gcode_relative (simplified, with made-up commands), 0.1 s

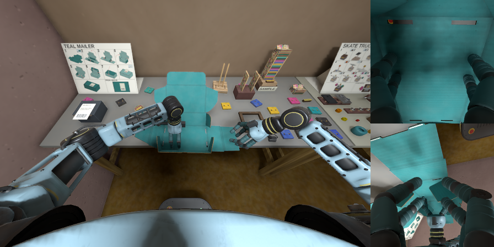R 394 -226 922, 15 54 -83, -96 27 1, 28, tips 19 -22 131, 19 22 131, -19 22 131, -19 -22 131. L 453 46 835, 0 0 -100, 100 -2 0, 105, tips 19 61 131, 19 -60 131, -19 -60 131, -19 61 131. Base. Head 0 54. Camera 123 -2 1407, 58 0 -81, 0 -100 0

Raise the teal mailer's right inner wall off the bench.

T1 G91 G1 X-7.0 Y-10.5 Z-11.4 A3.4 B-0.3 C-5.0 S28.0
T2 G91 G1 X0.0 Y0.0 Z0.0 A0.0 B0.0 C0.0 S101.5
